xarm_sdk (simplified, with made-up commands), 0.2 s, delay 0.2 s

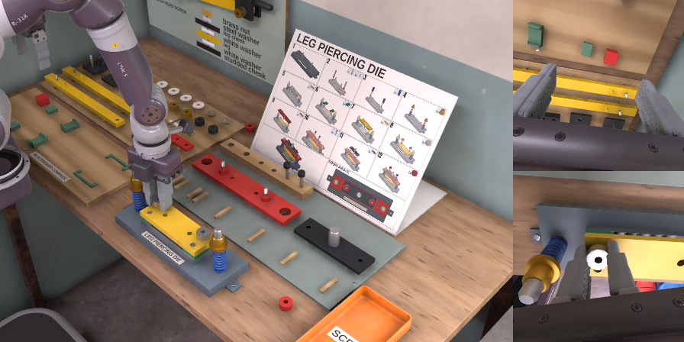R 308 -338 67, 0 0 -100, 24 -97 0, 23. L 371 217 157, 1 0 -100, 0 100 0, 94. Base. Camera -284 -1207 934, 56 56 -61, 71 -71 0
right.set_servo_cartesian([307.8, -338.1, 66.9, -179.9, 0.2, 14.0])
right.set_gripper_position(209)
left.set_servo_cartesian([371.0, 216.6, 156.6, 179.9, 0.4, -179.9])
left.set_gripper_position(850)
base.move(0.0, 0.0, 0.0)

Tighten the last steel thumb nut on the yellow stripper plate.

right.set_servo_cartesian([307.8, -337.6, 67.0, -180.1, 0.4, -18.4])
right.set_gripper_position(0)
left.set_servo_cartesian([370.9, 216.7, 156.6, 179.9, 0.4, -179.9])
